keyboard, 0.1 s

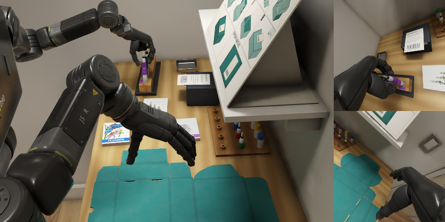R -41 544 681, 0 100 0, 100 0 9, 96, tips 15 -12 123, 21 106 124, 4 106 125, -13 107 122, -28 104 102. L -118 677 1395, 0 100 0, -85 0 -53, 25, tips 15 -27 124, 24 -66 125, 7 -67 126, -10 -40 66, -22 -39 58. Base. Camera 807, -3 54 84, 100 5 0

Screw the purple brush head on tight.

L> s1 q10 x5 thumb 0 -2 1 index 0 4 1 middle 0 6 0
